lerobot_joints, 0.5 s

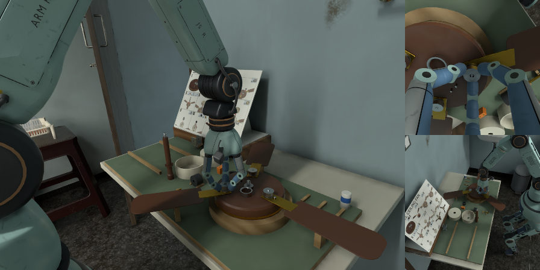R joints 11 20 121 4 30 -103, 376 -75 857, -1 1 -100, 2 100 0, 21, tips 0 -19 146, 16 8 147, -16 9 146. Torso joints 239. Base. Camera -77 -395 1198, 72 60 -35, 62 -78 -8
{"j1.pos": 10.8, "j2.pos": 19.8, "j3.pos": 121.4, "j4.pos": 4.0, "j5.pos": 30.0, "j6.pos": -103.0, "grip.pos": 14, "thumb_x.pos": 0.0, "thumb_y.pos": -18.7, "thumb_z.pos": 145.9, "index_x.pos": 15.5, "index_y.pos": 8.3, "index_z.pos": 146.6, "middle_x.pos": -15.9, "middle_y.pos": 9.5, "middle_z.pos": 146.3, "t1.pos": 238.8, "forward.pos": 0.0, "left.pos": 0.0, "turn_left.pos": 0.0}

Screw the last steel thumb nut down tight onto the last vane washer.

{"j1.pos": 10.8, "j2.pos": 19.7, "j3.pos": 121.5, "j4.pos": 4.1, "j5.pos": 29.9, "j6.pos": -40.4, "grip.pos": 4, "thumb_x.pos": 0.0, "thumb_y.pos": -11.2, "thumb_z.pos": 142.5, "index_x.pos": 3.5, "index_y.pos": 2.6, "index_z.pos": 141.0, "middle_x.pos": -6.6, "middle_y.pos": 3.0, "middle_z.pos": 141.1, "t1.pos": 238.8, "forward.pos": 0.1, "left.pos": 0.2, "turn_left.pos": 0.0}
